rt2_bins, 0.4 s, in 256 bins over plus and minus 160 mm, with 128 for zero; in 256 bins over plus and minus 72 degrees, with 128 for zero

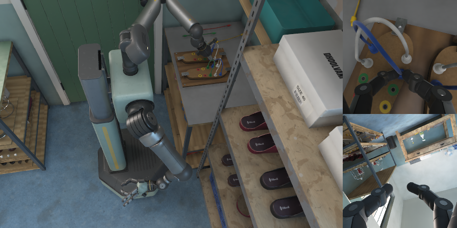R -78 -310 483, -99 9 -7, -11 -95 30, 22, tips 0 -21 145, 23 103 129, 0 19 147, -23 103 129. L 563 328 844, 52 24 -82, 25 -96 -12, 3, tips 0 13 144, 23 -100 131, 0 -8 145, -23 -100 131. Base. Camera 48 -843 2089, 13 52 -84, 98 -18 4

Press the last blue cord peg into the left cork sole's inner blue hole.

0 128 128 128 128 128 128 210 128 128 128 128 128 128 128 128 128 128 128 128 128 128 128 128 128 128 255 128 127 127 128 133 132 128 129 126 128 132 132 128 128 128
